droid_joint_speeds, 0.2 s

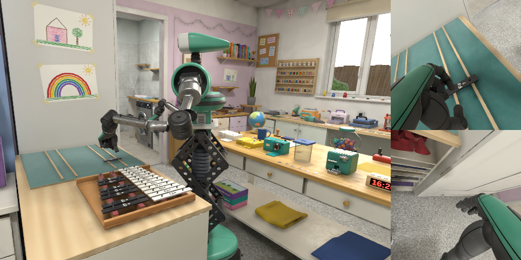R joints -15 8 0 138 0 -97 0, 316 -242 64, -24 -14 -96, 97 1 -24, 96, tips 15 -12 123, 21 106 124, 4 106 125, -13 107 122, -28 104 102. L joints -3 56 0 108 84 -69 -33, 391 289 76, -15 -13 -98, -68 74 1, 16, tips 17 -25 106, 17 -69 108, 7 -44 74, -10 -40 66, -21 -39 60. Torso joints 324. Base. Camera -96 1436 442, 7 -98 -20, -100 -8 3

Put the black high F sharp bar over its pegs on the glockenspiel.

[0.00, 0.00, 0.00, 0.01, -0.01, 0.00, 0.00, 0.00, 0.000, 0.000, 0.000, 0.000, 0.000, 0.000, 0.000, 0.000, 0.000, 0.000, 0.000, 0.000, 0.000, 0.000, 0.000, 0.65, -0.33, -0.66, -0.41, -0.30, 0.04, 0.04, 0.83, 0.000, 0.000, 0.000, 0.000, 0.000, 0.000, 0.000, 0.000, 0.000, 0.000, 0.000, 0.000, 0.000, 0.000, 0.000, 0.000, 0.000, 0.000, 0.00]
